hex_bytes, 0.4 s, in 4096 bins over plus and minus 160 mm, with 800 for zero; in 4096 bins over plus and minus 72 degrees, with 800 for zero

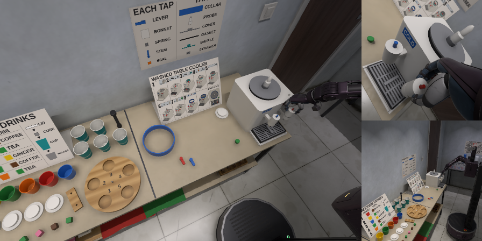R 585 781 558, 12 98 -13, -69 18 70, 29, tips 11 18 104, 21 59 105, 5 60 105, -8 35 48, -18 35 43. Base. Camera 988, 2 85 53, 100 -2 0

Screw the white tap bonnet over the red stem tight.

7F47F98007F58F1D0FD178188008008008008008008008007F480B7F77FB80A7EC800800800
